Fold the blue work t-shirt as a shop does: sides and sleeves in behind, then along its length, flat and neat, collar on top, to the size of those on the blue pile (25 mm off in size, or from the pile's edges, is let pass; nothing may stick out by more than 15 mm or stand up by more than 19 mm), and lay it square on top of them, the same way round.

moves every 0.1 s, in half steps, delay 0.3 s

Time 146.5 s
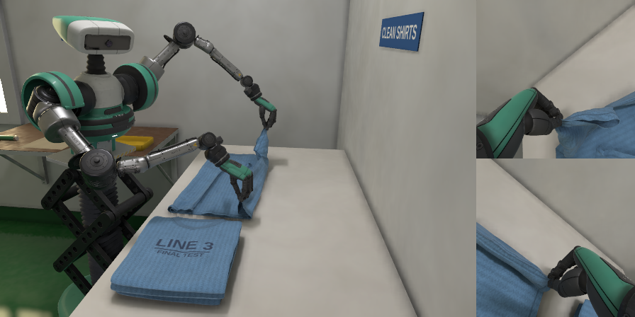C519 R507625529509600498599491485000t515538625i522549625m508548626r487547622l472549609e403591494 L534596652498600500401498513000t514456625i521448626m501450625r488453621l472451609e444499659

R484504502499500491500 L453514509499496491500
R485504500499500491500 L456514508499498491500
R484506502499500493500 L458514503499498493500
R486506503499500493500 L458518503499498493500e479496520
R483508504499500491500 L452522507499496491500e474502533
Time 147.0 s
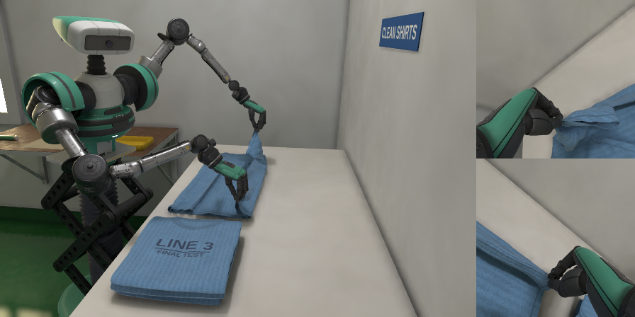C519 R504626529516599498598484485000t515538625i522549625m508548626r487547622l472549609e398594491 L524600655506600500401506510000t514456625i521448626m501450625r488453621l472451609e436495663

R481510503498500488500 L449528510500494489500e471510546
R481510503498500488500 L447532509500496489500e468522558
R483510504498500488500 L448534507500496489500e466532568
R482514501498500488500 L448536507500496489500
R484514502498500488500 L452538507500496489500
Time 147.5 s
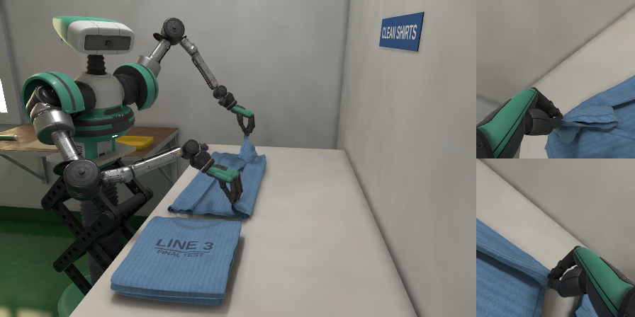C519 R500628530524597496596475486000t515537625i522548625m508548626r487547622l472549609e393597489 L512606656514599500401514507000t514456625i521448626m501450625r488453621l472451609e429497673

R483516504500500489500 L455542506499496491500
R486516503500500489500e479508494 L457542504499496491500
R488516504497500490500 L461542506500496489500
R488514502497500490500 L464542505500496489500
R488514502499500491500 L468544504499496491500
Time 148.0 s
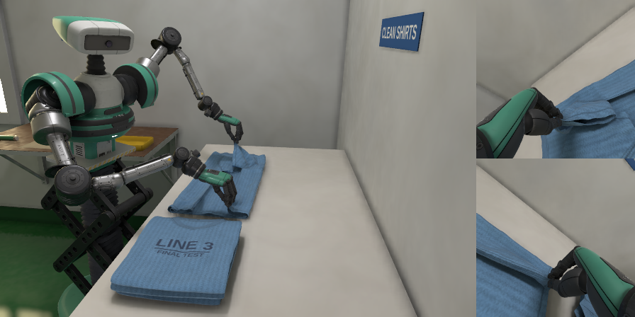C519 R496632531534594495593466486000t515537625i522548625m508548626r487547622l472549609e386600487 L499616658523597501403523503000t514456625i521448626m501450625r488453621l472451609e423508687

R491514501499500491500 L473542504499496491500
R493514501499500491500 L477538504499496491500
R493512501499500491500 L480536503499496493500
R493512501499500493500 L484534502499496493500
R495510502498500495500 L488530504500498494500
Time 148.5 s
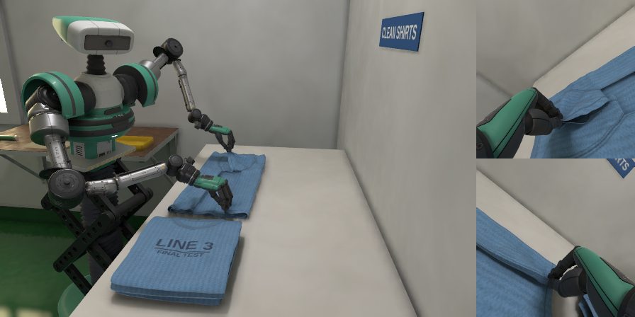C519 R494635531541591494590458486000t515537625i522548625m508548626r487547622l472549609e381603487 L492627659532595501405532500000t514456625i521448626m501450625r488453621l472451609e423519694

R496510500498500495500 L490526503500498496500
R498506499500500496500 L493520501
R498504499 L496510500501498498500
L498502499501500498500
hold
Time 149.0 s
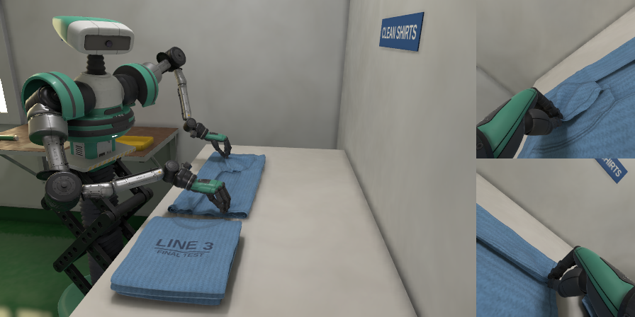C519 R493638531546588493588453487000t515537625i522548625m508548626r487547622l472549609e378605488 L489635660536593501407536497000t514456625i521448626m501450625r488453621l472451609e425528697

hold
L500500500
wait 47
R500496500t504538480 L500496500
R500494500t503528487i498489494m497496496r500504500l499504501 L500494500t504476488i498514493m503506496r500495501l499496501
R501492498t501507496i499505499m497507499r500513501l499512501 L500492500t502498497i499498498m502493499r499491501l499489501
R501492498t500492499i500515501m498517501r500516500l499519501 L500492500t501514500i500489500m502486501r500483500l500483500
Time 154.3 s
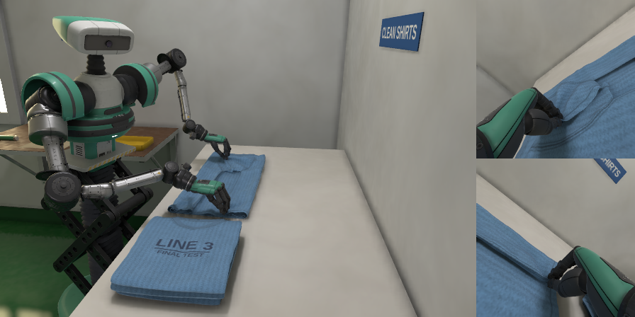C519 R492638532546588494587453487000t515537625i522548625m508548626r487547622l472549609e378605488 L489635660537593502407537497000t514456625i521448626m501450625r488453621l472451609e426528697

R500492500t500489499i500516500m499514500r501511500l501513500 L500492500t500518500i501485500m501487499
R497492501t500486501i500514500m499513500r500508499l501506499 L500492500t500518501i501489500m501490500r501490499
R493494501501500503500t500494501i500506500m499505500l501503499 L495494502499502502500t500508500i500496499m500496499r500496500l501496500
R487494501501500507500i500501500r500503500 L488496502500504504500t500501500m500499500
R482492501501500509500t500501500 L482494501501504507500i500501500
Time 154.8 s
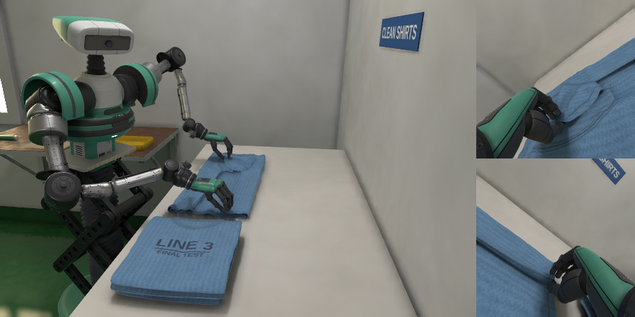C519 R492636532546588494587453487020t515529624i521565625m504564625r488563622l472566610e378605488 L489633660537593502407537497022t515471624i521433626m504435625r488436622l472434609e425526697

R479490504502500512500m500499500 L480490503501506509500e496468488
R476484506502500512500i500499500 L479486504500508511500i500501500e493460484
R475478503503500514500 L479484504499508513500e490456483
R478472502502500516500 L479480504499508513500
R481468503502498516500 L483474504502508512500
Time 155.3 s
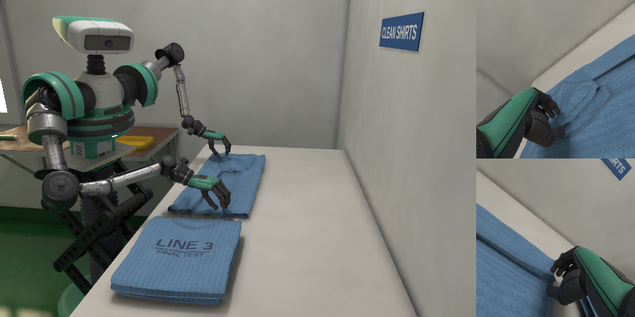C519 R487634532539592495591461486023t515528624i521566625m504566626r488566622l472568609e378603486 L485631660531595500405531502023t515472624i521434625m504434625r487434622l473432609e424519694

R488466504502498516500 L488472502502510512500
R491466501502500516500 L491472501499510513500
R495468502503500514500e525482493 L495472502500508511500
R497470501501500513500 L495474502501506509500e473472487
R498476499502500512500 L496480500501506509500e474482494
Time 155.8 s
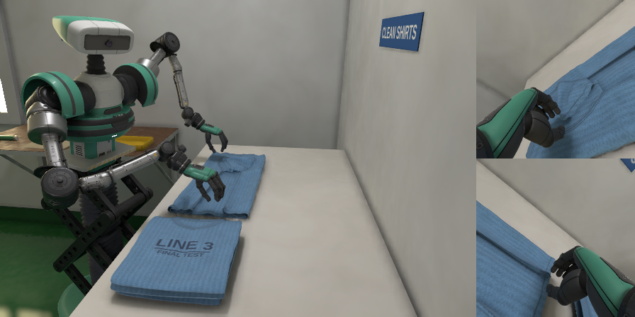C519 R482626533526597497596474486023t515528624i521566625m504566625r488566622l472568609e381599483 L480625661520598498403520510023t515472624i521434625m504434625r487434622l473432609e419508689

R498480499501500507500 L498484499500504506500e479488498
R498490499500500504500 Le488494497
L500496500
hold
hold
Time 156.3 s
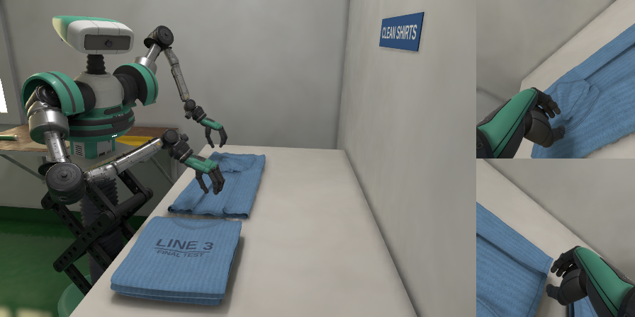C519 R481621533518598498597482486023t515528624i521566625m504566625r488566622l472569609e385596482 L479621661514599498402514514023t515472624i521434625m504434625r487434622l473432609e413503687

R495498502500494500500t500497500i500503500m500503500r500503500l500503500 L502500501t500504500i500496500m500496500r500496500l500496500
R490498503499488502500t500492500i500508500m500509500r500508500l500508500 L504498500t500508500i500492500m500492500r500491500l500491500e495504507
R488498504499484502500m500508500 Lr500492500l500492500e493506508
R486498503499482502500 L505496498
R483498504499480502500 L505496498
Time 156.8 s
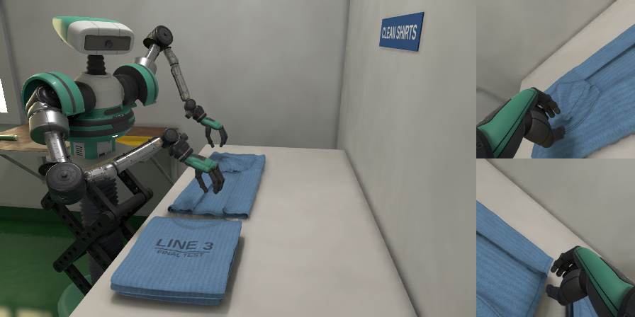C519 R481621533517599498598483490029t515525624i521569625m504569625r488570622l472572609e385596481 L480620661514599498402514514030t515476624i521431625m504430625r487430622l473428609e413504687

R481498503499476502500 L507496499
R481498505499474502500 L507496499
R478500506499472504500 L507496499
R476500506499470504500 L509494499
R475500507499468504500 L509494499
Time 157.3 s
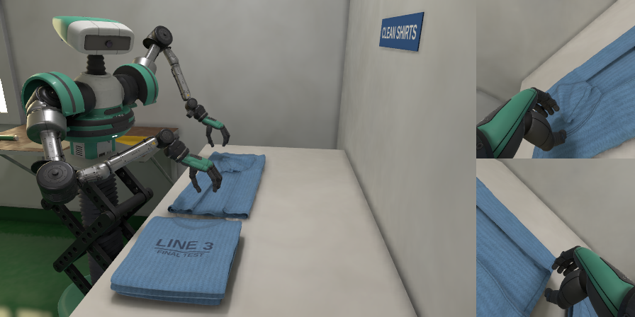C519 R476620534515599500598485510039t515520624i521574625m504574626r488574622l472576609e381593477 L481620661514599498402514514039t515480624i521426625m504426625r487425622l473423609e413504687

R475502507499466504500 L509494499
R474504507499464504500 L509494499
R474504507499464504500 L509494499
R473506509499464504500 L510494497
R471508508499464504500 L510494497
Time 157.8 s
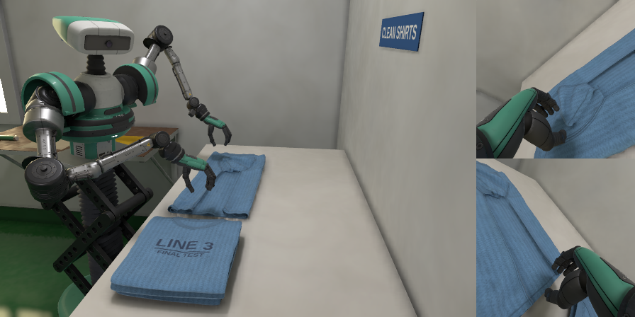C519 R469621536512599502592488538039t515520624i521574625m504574626r488574622l472576609e377589472 L483618661514599498402514514039t515480624i521426625m504426625r487425622l473423609e413503687

R472508506499464504500 L510494497
R474508507499464504500 L509494499
R475508507498464506500 L511494500
R475510507498466506500 L511494500
R477510508499468504500 L509494499
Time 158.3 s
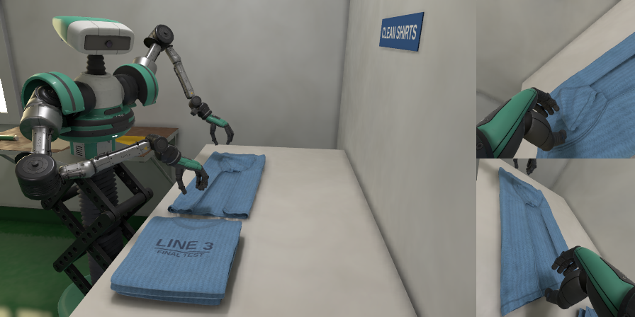C519 R462623538508600503575492566039t515520624i521574625m504574626r488574622l472576609e374586469 L486617660514599498402514514039t515480624i521426625m504426625r487425622l473423609e414502686

R478512506499470504500 L507494499
R481510505499470504500 L507494499
R481510505499472504500 L507496499
R483508506499474504500 L507496499
R485508505499478504500e508494501 L507496499
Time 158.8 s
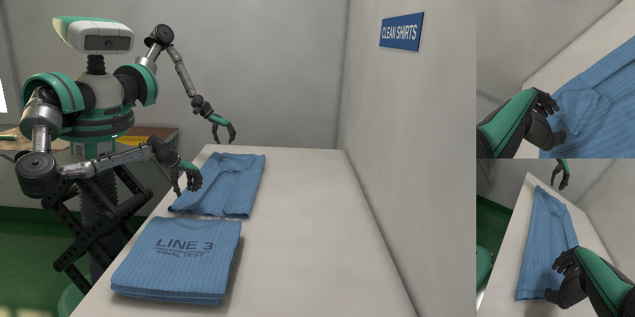C519 R456626540504600502553496585039t515520624i521574625m504574626r488574622l472576609e375585469 L488615660514599498402514514039t515480624i521426625m504426625r487425622l473423609e415502685

R487508506499480502500 L506496500
R488508504499484502500 L504496500
R490506503499486502500 L503498499
R496502500
hold
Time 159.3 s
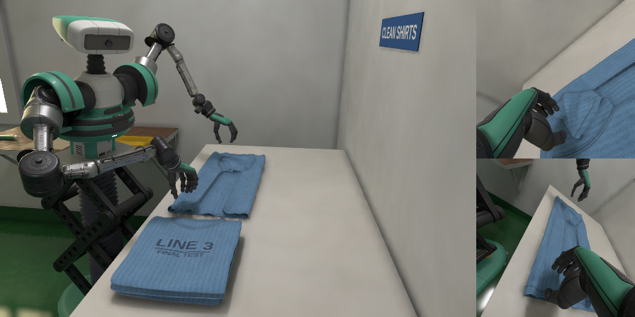C519 R452628541501600502535498594039t515520624i521574625m504574626r488574622l472576609e377584470 L490615660514599498402514514039t515480624i521426625m504426625r487425622l473423609e416501685

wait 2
L502500501
L506500500498500499500
L512502498496498499500e497516514
L518504499493496497500e496524520
L523506496491494494500e498532527
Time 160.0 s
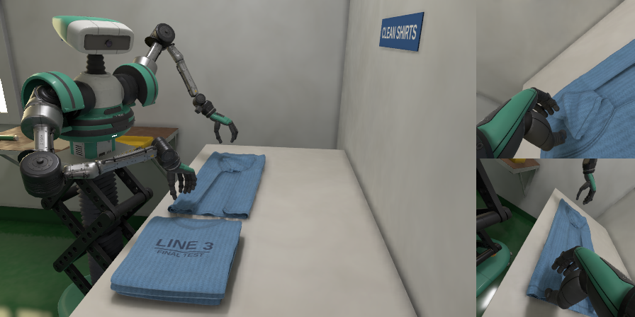C519 R452629541501600501532498595039t515520624i521574625m504574626r488574622l472576609e377584470 L491614660514599498402515514039t515480624i521426625m504426625r487425622l473423609e416502685

L528506494490492494500e500540532
L534510490488490493500e500548537
L538514485485490494500e505562536
L541518478484490496500e507568537
R500500500 L547520469484490498500e514578534
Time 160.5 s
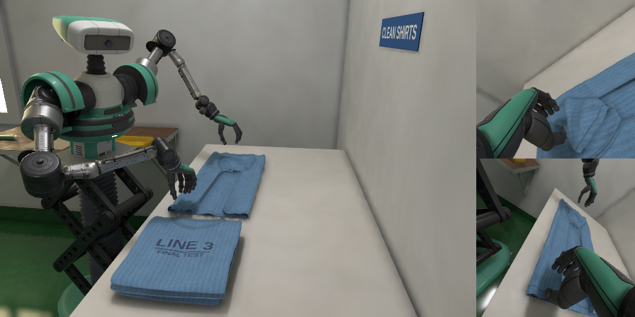C519 R452628541501600501532498595039t515520624i521574625m504574626r488574622l472576609e377584470 L498616658519598490402520506039t515480624i521426625m504426625r487425622l473423609e416511692

L549524459482492497500e520586530
L548526444481494499500e528594522
L550524429480498503500e536596512
L550524412479502504500e545598501
L549520395481506505500e556596488
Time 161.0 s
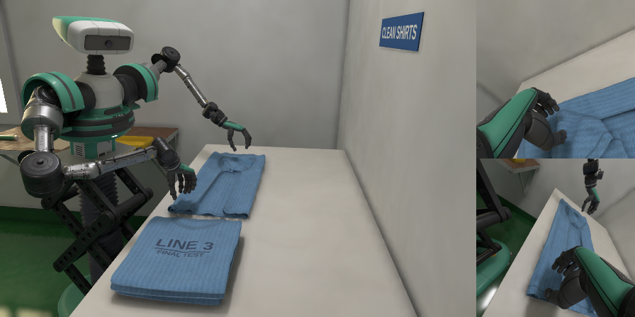C519 R451629541501600501532498595039t515520624i521574625m504574626r488574622l472576609e377585470 L510622649522595477403522495039t515480624i521426625m504426625r487425622l473423609e421532700

L543514375482510508500
L537506358484516509500
L530502348488524508500e576574444
L522498343498532506500
L510494345507542503500
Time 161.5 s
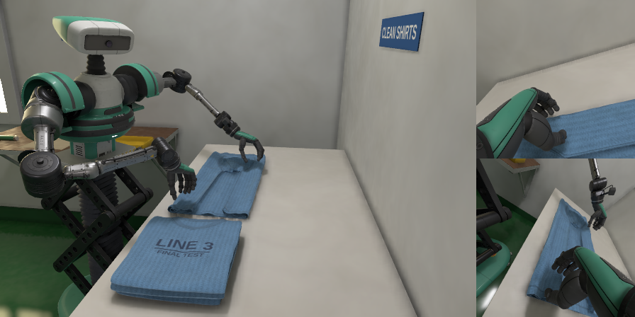C519 R452629541501600501532498595039t515520624i521574625m504574626r488574622l472576609e377585470 L521627619513590459401514499039t515480624i521426625m504426625r487425622l473423609e435557696

L492500353516548502500
L484494367520554499500
L477492381519556495500e557508417
L473488395519558490500e548498422
L470486404520558488500e541494424
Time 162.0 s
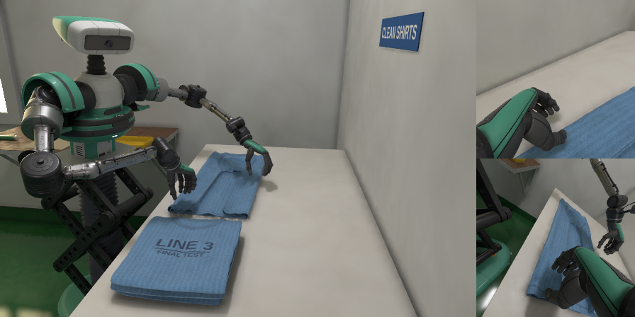C519 R452629541501600501532498595039t515520624i521574625m504574626r488574622l472576609e377585470 L522627580493593465408508538039t515480624i521426625m504426625r487425622l473423609e455569675

L468484412518558488500e536494426
L468480418513556488500e530488430
L465478426512554487500e526484435
L465474430510552487500e520484439
L466476439509548488500e517486442
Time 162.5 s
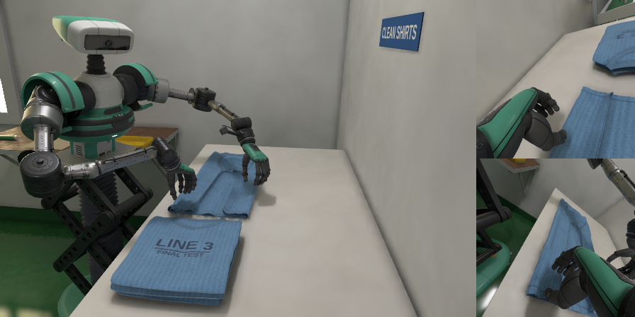C519 R451629541501600501532498595039t515520624i521574625m504574626r488574622l472576609e377585470 L515624555489598486439504580039t515480624i521426625m504426625r487425622l473423609e466567656

L468474444504544489500e512484449
L472476452504540489500e510482454
L475478460502534490500e507484460
L478484468501528492500e504488467
L483486474500522494500e503490475
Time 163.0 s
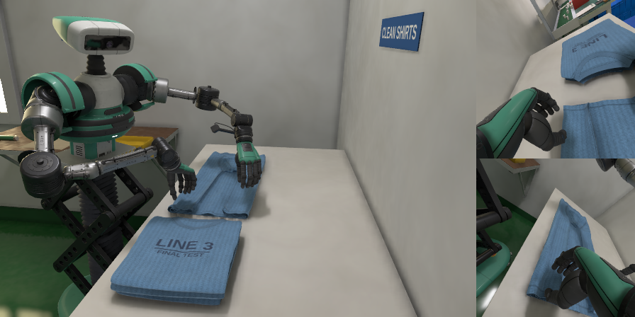C519 R452629541501600501532498595039t515520624i521574625m504574626r488574622l472576609e377585470 L507617540495600497478502598039t515480624i521426625m504426625r487425622l473423609e470563641

L486490481501516496500e501492481
L494492489501510498500
L498494495
hold
hold
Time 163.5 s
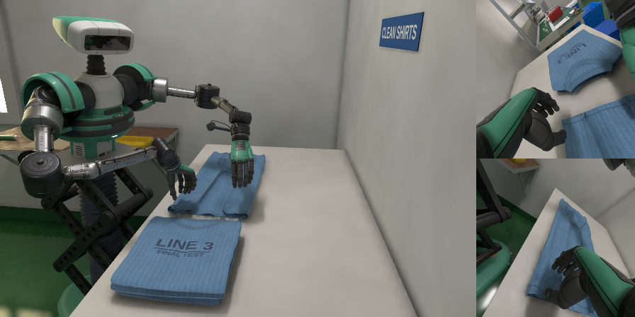C519 R452629541501600501532498595039t515520624i521574625m504574626r488574622l472576609e377584470 L503614533500600499497501600039t515480624i521426625m504426625r487425622l473423609e471560635

hold
R500500500 L500506500
R498502499 L498512499
R498506499 L498518499
R498508499 L501520498
R500508500 L501526498
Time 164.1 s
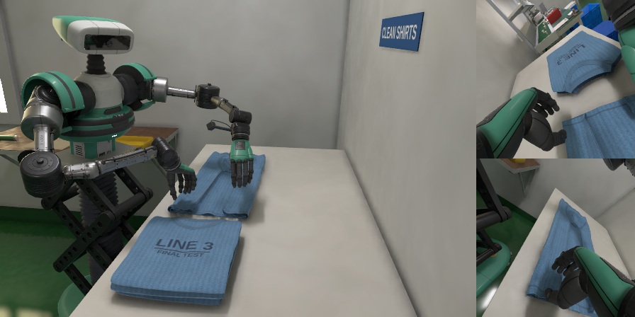C519 R452629541501600501532498595039t515520624i521574625m504574626r488574622l472576609e377585470 L503615533500600498497502600039t515480624i521426625m504426625r487425622l473423609e471561634

R500508500 L499528497
R500510500500498500500 L499532497
R498510499 L499532497
R498510499 L499534497
R501510498 L499532497
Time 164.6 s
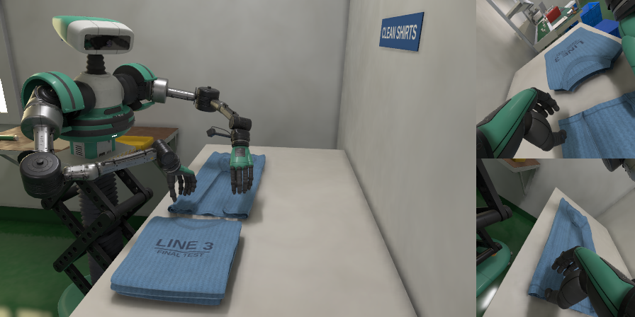C519 R451631541501600501532498595039t515520624i521574625m504574626r488574622l472576609e377585470 L503621533500600499497501600039t515480624i521426625m504426625r487425622l473423609e470564633

R501508498 L499532497
R500508500 L498530499e500508496
R498508499 L498526499
R498508499 L499522497
R500504500 L501518498
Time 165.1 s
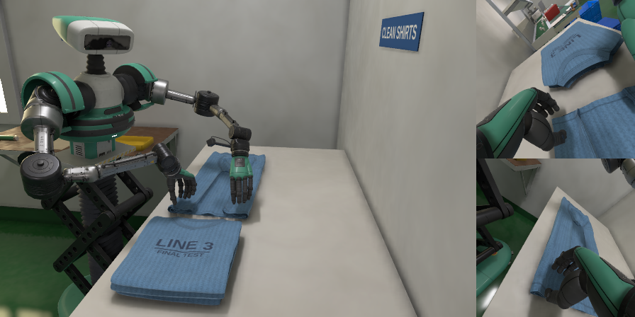C519 R451634541501600502531498595039t515520624i521574625m504574626r488574622l472576609e376586471 L503630532500600499497501600039t515480624i521426625m504426625r487425622l473423609e469568631

R500504500 L500516500
hold
hold
hold
L500500500
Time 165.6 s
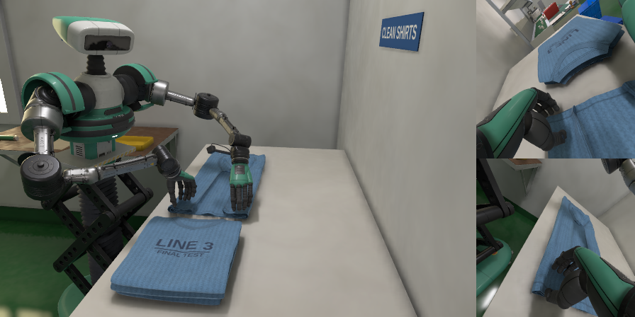C519 R451635540501600502531498595039t515520624i521574625m504574626r488574622l472576609e376587471 L503635532500600499497501600039t515480624i521426625m504426625r487425622l473423609e469570630

R500502500 L500502500
R500506500 L498504499
R500506500 L498506499
R500506500 L500506500
R499506502 L500506500
R499506502 L500504500
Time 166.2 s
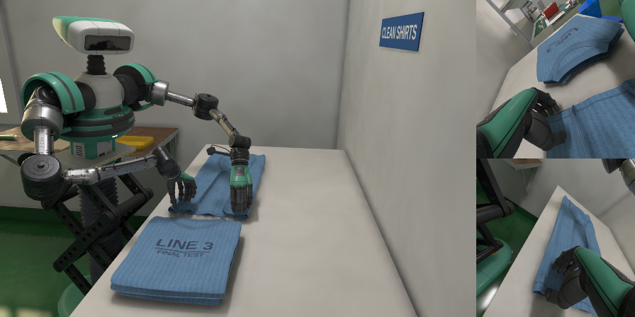C519 R451636540501600501531498595039t515520624i521574625m504574626r488574622l472576609e376587471 L502636532500600499497501600039t515480624i521426625m504426625r487425622l473423609e469571630

R500506500 L500506500
R500506500 L500506500
R500506500 L500506500
R499504502 L500506500
R497504501 L500506500
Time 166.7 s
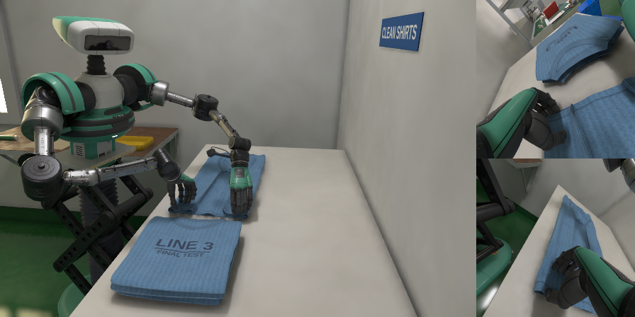C519 R451638540501600501531498595039t515520624i521574625m504574626r488574622l472576609e376588471 L503638532500600499497501600039t515480624i521426625m504426625r487425622l473423609e469572630

R498506499 L498506499
R500506500 L498506499
R500506500 L498506499
R500506500 L500506500
R498506499 L500506500
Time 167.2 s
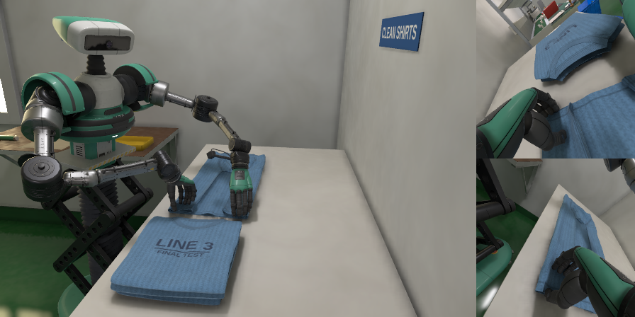C519 R451640540501600502531498595039t515520624i521574625m504574626r488574622l472576609e376588471 L503640532500600499497501600039t515480624i521426625m504426625r487425622l473423609e468573629

L500506500m500499501
Rt501499500
R500504500 L499506502
hold
R500506500 Lt501500501
hold
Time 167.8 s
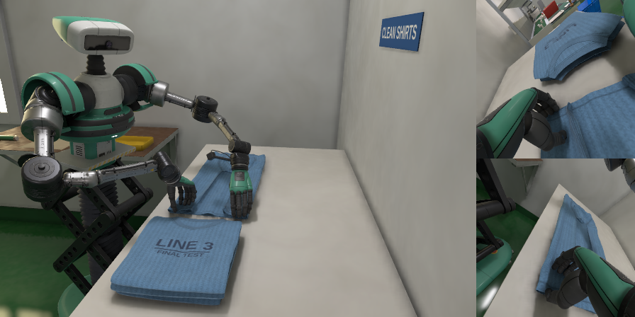C519 R451640541501600502531498595039t515520624i521574625m504574625r488574622l472576609e376589472 L503641532500600498497502600039t515481624i521426625m504426625r487425622l473423609e468573629

hold
Ri500501501m501501500
L500508500t501500500
hold
Rt501502500i500497500m500498500r500497500l500498500 L499508502t500496500i500502501m500502501r500503500l500502500
R499506502t500504500i500493499m499495500r500495500l500495500 L500508504t500494499i500504500m500504500r500505500l500504500
R501506503r500495500 L500506506t500494500i500505500m500505500r500505500l500504500
R500506504t500504500i500493499m500495500r500495500l500495500 L500506506t500494500i500506500m500505500r500505500l500504500
R503504503t500504500i500495500m500495500r500495500l500495500 L500506506i500505500m500505500r500505500l500505500
